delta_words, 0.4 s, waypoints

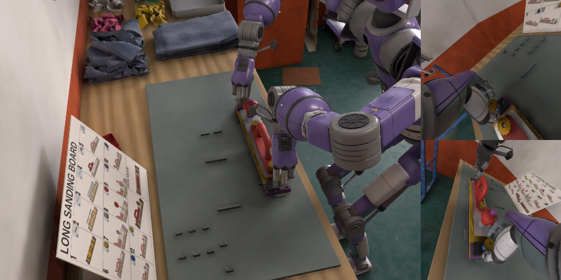R 65 851 1074, 0 100 -1, -37 -1 -93, 33, tips 15 23 125, 24 70 125, 6 71 125, -10 40 66. L 132 851 713, 0 100 0, 2 0 100, 33, tips 15 -22 124, 24 -71 125, 6 -71 125, -10 -40 66. Base. Camera 915, -5 70 72, 100 7 0

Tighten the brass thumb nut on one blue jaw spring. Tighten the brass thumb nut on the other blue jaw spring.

R right 0 tipaway 0 close 10t500506500i500495500m500496500r500500500 L left 1 down 1 away 1 tipaway 0 close 9t500495500i500504500m500505500r500500499 B500500500
